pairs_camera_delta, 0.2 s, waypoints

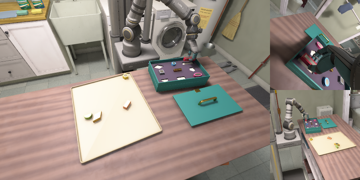R 356 -208 864, -3 57 82, 20 81 -55, 15, tips 13 24 104, 20 52 105, 6 51 105. Base. Camera 1478, 2 -65 -76

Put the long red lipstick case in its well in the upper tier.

position x=-2 y=+8 z=+6 rotation rx=-2.2 ry=-1.7 rz=-1.1 grip=-14 thumb thumb_x=+1 thumb_y=+12 thumb_z=-4 index index_x=+0 index_y=-4 index_z=-2 middle middle_x=+0 middle_y=-6 middle_z=-3 | base forward=-1 left=+0 turn_left=+0.0
